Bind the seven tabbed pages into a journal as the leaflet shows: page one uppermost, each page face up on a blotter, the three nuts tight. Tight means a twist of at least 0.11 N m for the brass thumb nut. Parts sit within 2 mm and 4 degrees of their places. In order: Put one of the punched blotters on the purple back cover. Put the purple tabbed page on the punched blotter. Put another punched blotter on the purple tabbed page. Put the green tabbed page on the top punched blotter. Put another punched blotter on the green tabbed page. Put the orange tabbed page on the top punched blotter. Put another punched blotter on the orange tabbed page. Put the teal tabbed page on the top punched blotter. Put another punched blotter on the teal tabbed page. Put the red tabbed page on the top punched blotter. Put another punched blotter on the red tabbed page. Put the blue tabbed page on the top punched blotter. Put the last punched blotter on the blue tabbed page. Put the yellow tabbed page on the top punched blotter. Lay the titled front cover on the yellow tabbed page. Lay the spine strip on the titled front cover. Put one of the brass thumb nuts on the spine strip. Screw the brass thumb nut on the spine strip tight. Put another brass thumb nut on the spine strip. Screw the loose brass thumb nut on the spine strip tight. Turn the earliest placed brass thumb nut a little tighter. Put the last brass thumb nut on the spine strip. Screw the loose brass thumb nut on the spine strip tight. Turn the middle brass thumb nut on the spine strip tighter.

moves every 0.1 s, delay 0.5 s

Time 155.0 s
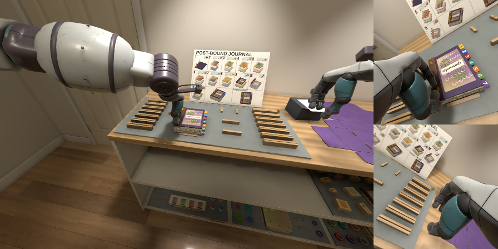C537 R611562350500600501518499598040t522528653i530588654m506588654e664523224 L490591372497600495486495401004t523460633i527427636m509445579e381507314

L502501500499533499500e495521502
L502501500499532499500e497537507
L501501500499534499500e502541510
L501501499499536500500
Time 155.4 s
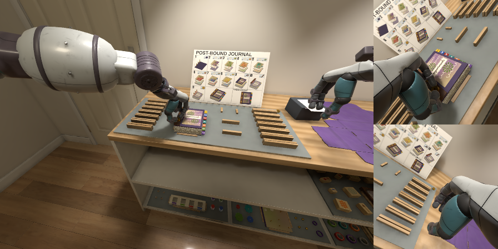C537 R611562350500600501518499598040t522528653i530588654m506588654e664523224 L490591373495600497435495424004t524461633i527427636m509445579e372511309

L502501499499538500500
L502501499499533500500
L501501499499518500500
hold
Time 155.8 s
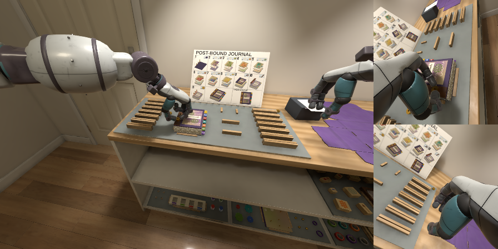C537 R611562350500600501518499598040t522528653i530588654m506588654e664523224 L491591373495600500407495463004t524461633i527428636m509445579e370521310

hold
L500501499499500500500
hold
hold
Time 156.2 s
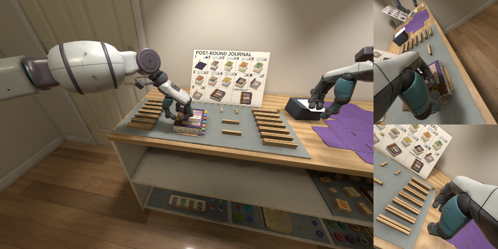C537 R611562350500600501518499598040t522528653i530588654m506588654e664523224 L491590372496600502401496511004t524461633i527428635m509445579e374531315

L500500500t501495498i501504498
L500499500500497501500t500499500i500501500
L500498500500484501500t500501500i500499500e493490494
L499498500500470500500
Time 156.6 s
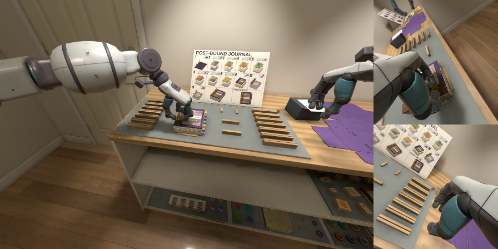C537 R611562350500600501518499598040t522528653i530588654m506588654e664523224 L491590372496600502401496513004t524461633i527428635m509445579e375532315

L499497500500464499500t500501500i500498500e483482485
L499497500500463499500t500502500
L499498500501464499500t500505500i499495500m500500501
L499500500501464500500t500503500i499494500m500501507e496482493
L499500500501464500500t500501500m500500507e499489497
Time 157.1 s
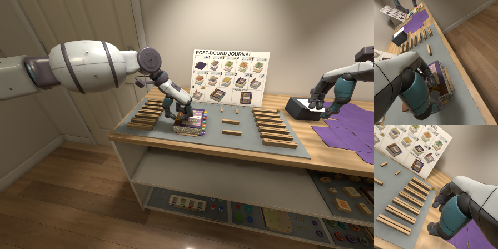C537 R611562350500600501518499598040t522528653i530588654m506588654e664523224 L491590372495600501400495503005t524461634i527428636m509445579e374530314

L500499500501464500500t500499500m500500507
L499499500501463500500m500500507
L499499500501462500500m500500506
L500499499501458500500e521488513
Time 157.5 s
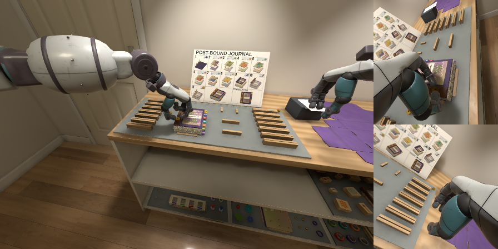C537 R611561350500600501518499598040t522528653i530588654m506588654e664523224 L491589372495600498412495453008t524463633i527425636m509445579e369523310

L500499499501455500500m500500502
L500499499501451501500e538487522
L500502498500446501500e546486525
L500502498500442502500
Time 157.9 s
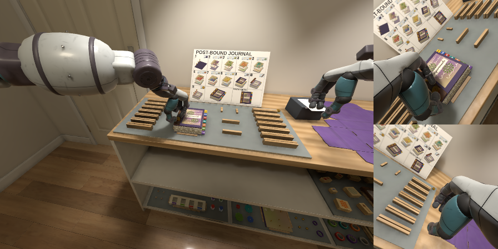C537 R611561350500600501518499598040t522528653i530588654m506588654e664523224 L490589372497600495447494415011t524464633i526420636m509445588e370519310

L500502498500439502500e555497527
L501503498499439502500e556489522
L502503498499439502500e560472515
L502501498499447502500e551469508
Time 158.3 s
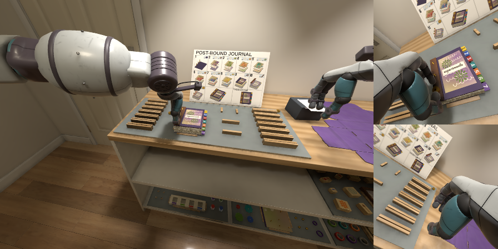C537 R611562350500600501518499598040t522528653i530588654m506588654e664523224 L489589372501600495508494401011t524464633i526420636m509446593e380516316

L502499499499470502500
L500499500499490502500
hold
hold
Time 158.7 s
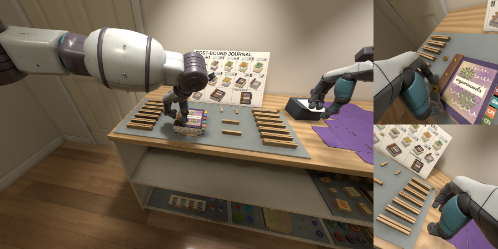C537 R611562350500600501518499598040t522528653i530588654m506588654e664523224 L489591371506600497581493441011t524464633i526420636m509446593e400513326

Lt500497500i500503500
Lt500495500i501506500
hold
Lt500497500i501506500
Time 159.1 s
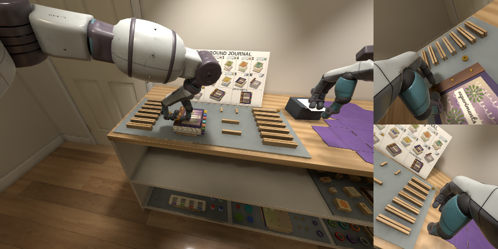C537 R611561350500600501518499598040t522528653i530588654m506588654e664523224 L490591371505600499599495486011t524464633i526420636m509446593e413505328

Lt500501499i500501499
Lt501499498i501503498m500500498
Lt501495497i501505496m500501496
Li501506497
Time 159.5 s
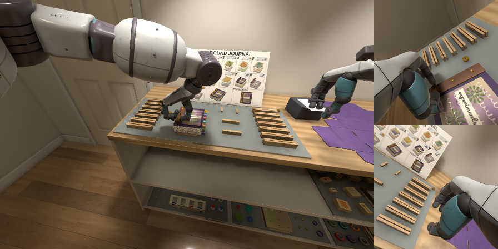C537 R611561350500600501518499598040t522528653i530588654m506588654e664523224 L490591371505600498599495486007t524462633i526423636m509446593e413505328

L500499500500509500500t501493498i501507497m500500496
L500499502500532500500m500500496e481492492
L500500503500552500500m500500496
L500499502501560499500m500500496e456495482
L500500503501561499500m500500496e449501479
